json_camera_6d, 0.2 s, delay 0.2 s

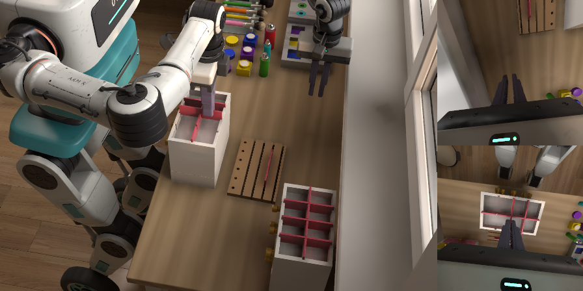R -24 -85 1257, 0 64 77, 21 -75 63, 3. L 254 -144 1414, 0 65 76, -98 -17 14, 13. Base. Camera 1090, 0 -65 -76
{"right": {"position": [-0.024, -0.085, 1.257], "rotation": [-0.977, -0.163, 0.135, 0.211, -0.751, 0.626], "gripper": 0.003}, "left": {"position": [0.254, -0.144, 1.414], "rotation": [-0.220, 0.742, -0.634, -0.976, -0.169, 0.141], "gripper": 0.013}, "base": [0.000, 0.000, 0.000]}

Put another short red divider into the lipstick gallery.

{"right": {"position": [-0.025, -0.083, 1.258], "rotation": [-0.977, -0.162, 0.136, 0.212, -0.751, 0.625], "gripper": 0.000}, "left": {"position": [0.254, -0.144, 1.414], "rotation": [-0.220, 0.742, -0.634, -0.976, -0.169, 0.141], "gripper": 0.013}, "base": [0.000, 0.000, 0.000]}
